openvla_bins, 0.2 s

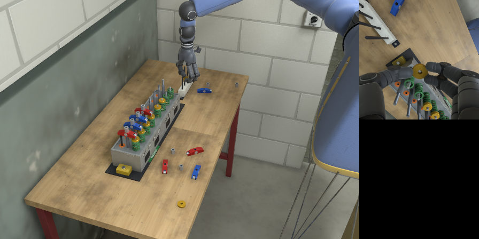R 35 -207 1906, 0 81 59, 54 50 -68, 24, tips 0 -24 158, 15 22 160, -15 22 160. Base. Camera 1162, 0 -80 -60

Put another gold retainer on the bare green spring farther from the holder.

100 130 104 128 128 128 15 128 128 128 128 128 128 128 128 128 128 128 128
